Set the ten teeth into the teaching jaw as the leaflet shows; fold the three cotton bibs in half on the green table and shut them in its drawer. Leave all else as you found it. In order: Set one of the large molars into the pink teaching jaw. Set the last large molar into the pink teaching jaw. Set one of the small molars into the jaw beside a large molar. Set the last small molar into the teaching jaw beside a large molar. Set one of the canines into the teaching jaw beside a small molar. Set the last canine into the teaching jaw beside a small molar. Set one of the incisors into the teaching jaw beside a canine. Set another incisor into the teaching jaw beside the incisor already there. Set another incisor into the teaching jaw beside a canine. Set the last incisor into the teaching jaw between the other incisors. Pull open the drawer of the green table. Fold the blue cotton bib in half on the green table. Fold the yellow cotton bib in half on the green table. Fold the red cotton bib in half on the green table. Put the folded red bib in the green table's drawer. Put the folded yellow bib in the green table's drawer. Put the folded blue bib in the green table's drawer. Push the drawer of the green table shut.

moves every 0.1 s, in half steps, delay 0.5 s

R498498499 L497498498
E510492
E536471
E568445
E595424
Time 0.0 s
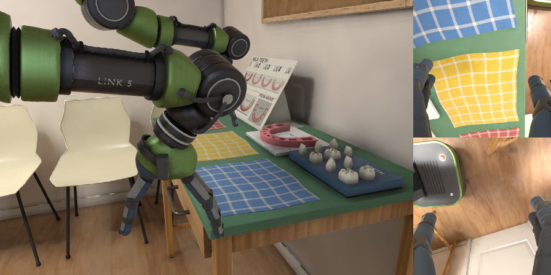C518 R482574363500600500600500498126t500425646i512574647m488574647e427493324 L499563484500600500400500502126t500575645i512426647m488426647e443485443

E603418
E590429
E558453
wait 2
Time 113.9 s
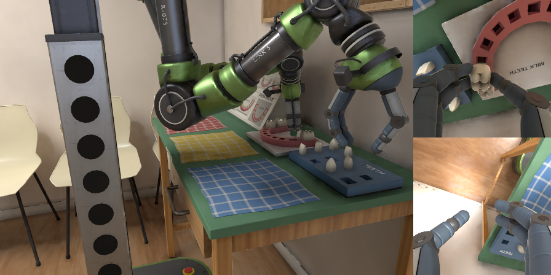C518 R561546378500600500434500575035t500474645i512525646m488526646e485537424 L566573500511599498518500598019t500517644i512480645m488481646e479532519

L498500502
L498502502
L498506502
L498510502
L498514502
L498516502
L498516502
L498516502
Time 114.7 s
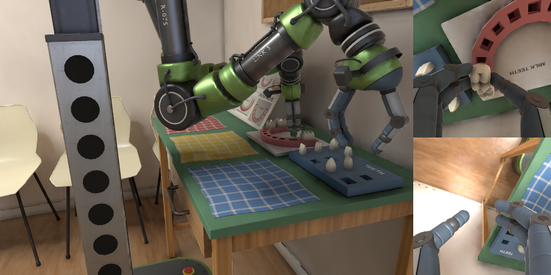C518 R561546378500600500434500575035t500474645i512525646m488526646e485537424 L566573500511599498518500598019t500517644i512480645m488481646e479532519

L498514502
L498514502502500500500
L498510502
L498506502
L497504504500500500500
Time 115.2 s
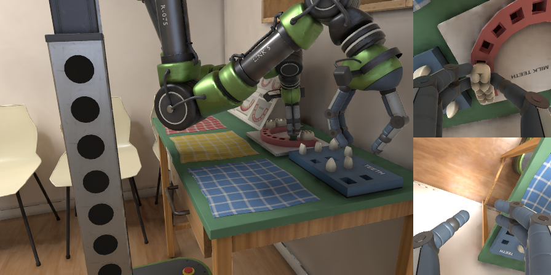C518 R561546378500600500434500575035t500474645i512525646m488526646e485537424 L566577500510599498518500598019t500517644i512480645m488481646e478532519

hold
hold
hold
L498502502
L498504502
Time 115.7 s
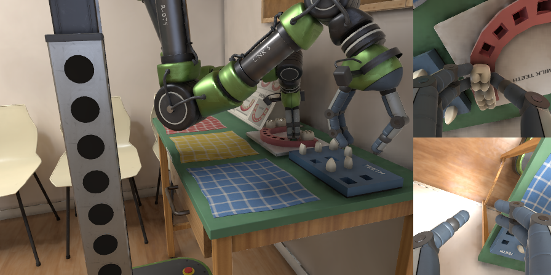C518 R561546378500600500434500575035t500474645i512525646m488526646e485537424 L566579500510599499518499598019t500517644i512480645m488481646e478532519

L498508502
L498508502
L498510502
L498508502
hold
hold
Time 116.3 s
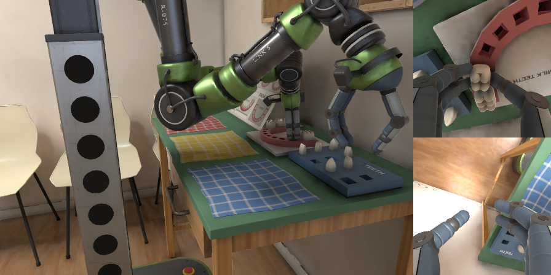C518 R561546378500600500434500575035t500474645i512525646m488526646e485537424 L566580500510599498518500598019t500517644i512480645m488481646e478532519

hold
L497502504
L497498504
hold
L498498502
hold
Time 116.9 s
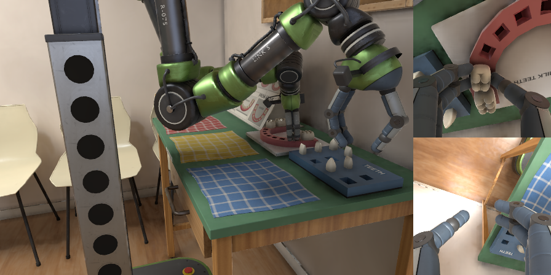C518 R561546378500600500434500575035t500474645i512525646m488526646e485537424 L566581500510599498518500598019t500517644i512480645m488482646e478532519

hold
Lt500491497i500506498m500511496
Lt500499500i500501500m500501500
Lt500501500i500498500m500499500
Lt500503500i500497500m500498500
Lt500503500i500496500m500497500
Lt500504500m500497500
Lm500497500
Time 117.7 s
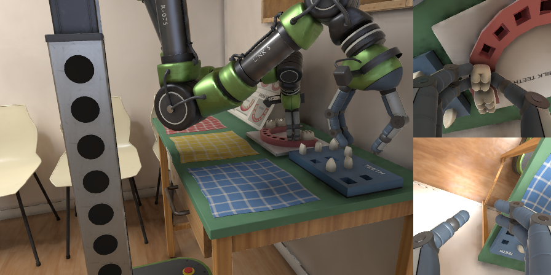C518 R561546378500600500434500575035t500474645i512525646m488526646e485537424 L566581500510599498518500598020t500518645i512480645m488481646e478532519

Lt500504500i500500501
Lt500504500m500498500
Li500500501m500498500
hold
Li500499500
hold
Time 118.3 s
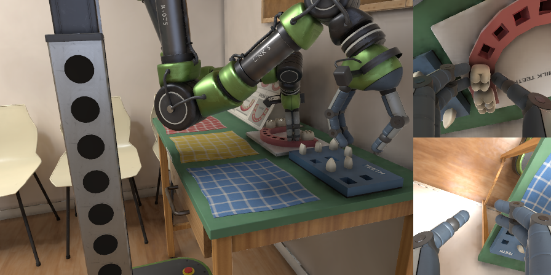C518 R561546379500600500434500575035t500474645i512525646m488526646e485537424 L566581500510599499518499598028t500522645i512475645m488477646e478532519

hold
L498488502t500501500
L498474502
L498456500
L499444496500504500500
L501444478500514502500
L504454462500526502500
L506472448501534504500
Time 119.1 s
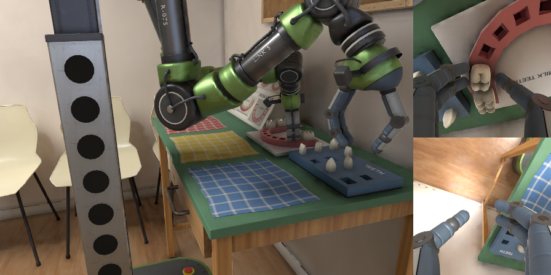C518 R561546378500600500434500575035t500474645i512525646m488526646e485537424 L566580500510599499518499598035t500526645i512475646m488474646e478532519

L508486445501538504500i500499500
L509494443501538504500t500496500i500502500m500503500
L509498443502538502500t500498500i500501500m500501500
L507498442502536502500t500495499i500504500m500504499
L507496442500536502500t500501500i500500501m500500501
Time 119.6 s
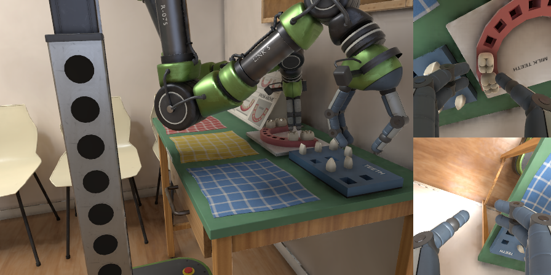C518 R561546379500600500434500575035t500474645i512525646m488526646e485537424 L566570497509600498525500597036t500527645i512475646m488474646e480531518

L507496442500538502500
L507496442502538502500t500502501m500499501
L507496442502538502500
L507498442502536502500
L507498442502536502500
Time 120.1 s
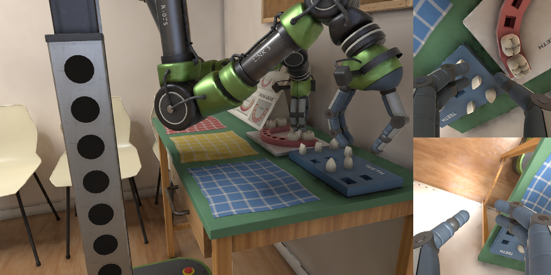C518 R561546378500600500434500575035t500474645i512525646m488526646e485537424 L568568486506600497549499587032t500525645i512475646m488476646e482529513

L509496443502538502500
L507496442502538502500
L507498438502538500500
L508502432502536500500
L511508427502536500500
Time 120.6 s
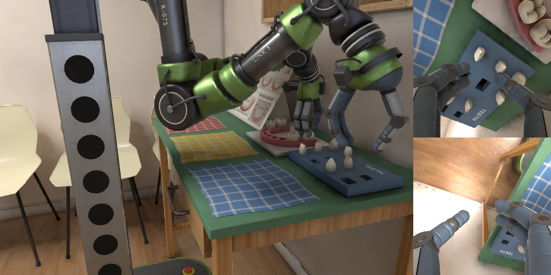C518 R561546378500600500434500575035t500474645i512525646m488526646e485537424 L570568473503600498572500569033t500526646i512475647m488476647e485527508

L511512427500530500500
L510516433500522500500
L508514447498514500500
L506512462498510500500
L501506478
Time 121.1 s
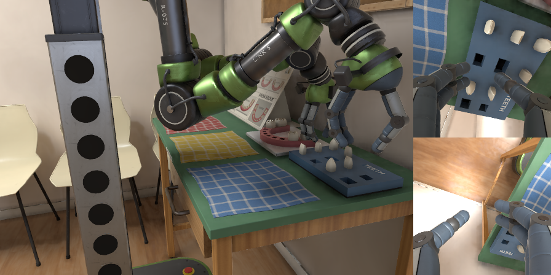C518 R561546379500600500434500575035t500474645i512525646m488526646e485537424 L572568457500600500590500544033t500526646i512475647m488476647e488524502

hold
hold
hold
L500502502
L500506502
